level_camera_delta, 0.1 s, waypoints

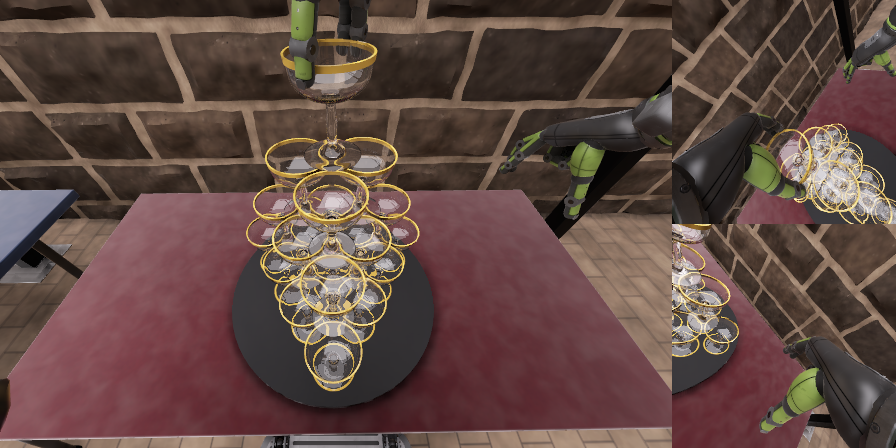R 323 271 323, 0 100 -1, -35 0 94, 96, tips 15 -12 123, 24 106 124, 6 106 125, -10 41 66, -21 39 60. L -6 76 285, 0 100 0, -42 0 -91, 81, tips 16 2 125, 23 -94 126, 6 -95 126, -10 -43 56, -22 -42 51. Base. Head 0 48. Camera 545, 0 74 67, 100 0 0

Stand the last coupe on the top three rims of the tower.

R500500500500500500499t500501500i500499500m500499501r500500500l500500500 L499499501500499499486t500487502i499507501m500506499r500500500l500500500 B500500500 E498505
